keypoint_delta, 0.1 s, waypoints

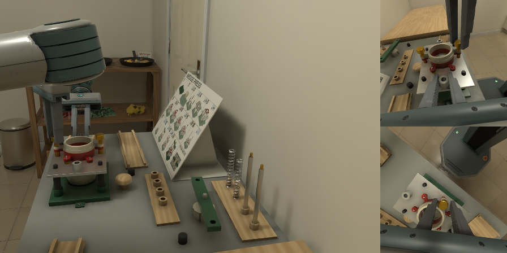R -365 367 869, 0 100 0, -70 0 71, 35. L -330 410 975, 20 56 -81, -97 1 -24, 24. Base. Camera 1326, 1 35 94, 100 -4 0

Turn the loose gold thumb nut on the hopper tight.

R501501500515499538482499461 L500502501509501502490501497 B499501500
